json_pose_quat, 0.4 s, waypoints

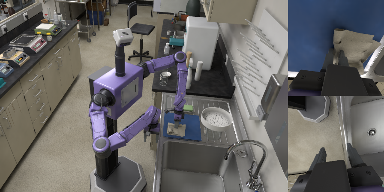R 386 -150 148, 0 0 -100, 91 42 0, 61. L 413 193 18, 2 -5 -100, 39 -92 5, 18. Base. Camera 866 -1101 1233, -41 71 -58, 85 52 4
{"right": {"position": [0.386, -0.150, 0.148], "rotation": [0.001, -0.539, -0.842, -0.002], "gripper": 0.061}, "left": {"position": [0.413, 0.193, 0.018], "rotation": [0.025, 0.979, 0.200, 0.007], "gripper": 0.018}, "base": [0.000, 0.000, 0.000]}

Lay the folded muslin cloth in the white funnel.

{"right": {"position": [0.387, -0.150, 0.147]}, "left": {"position": [0.418, 0.182, 0.015], "rotation": [0.044, 0.979, 0.200, 0.007], "gripper": 0.006}}
